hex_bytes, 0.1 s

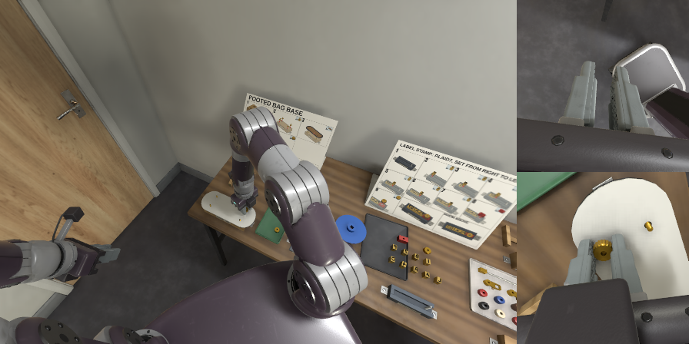R -49 820 438, 0 100 -1, -72 0 -70, 19. L -376 587 190, 13 92 38, 94 1 -34, 18. Base. Head -23 53. Camera 880, 0 80 60, 100 0 0

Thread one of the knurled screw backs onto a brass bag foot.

80080080080380956AA26800800800800800800CEE800800800800800
